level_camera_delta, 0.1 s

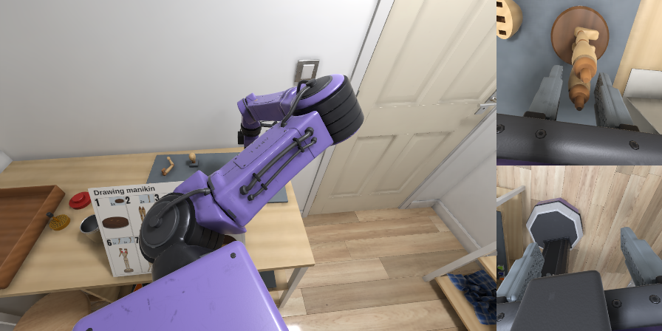R 481 350 -165, 0 100 0, 47 0 -88, 94. L 10 552 564, 0 100 0, 1 0 -100, 39. Base. Head 62 47. Camera 721, 0 73 69, 100 0 0

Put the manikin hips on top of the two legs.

R500500500 L500497500500500500500 B500500500
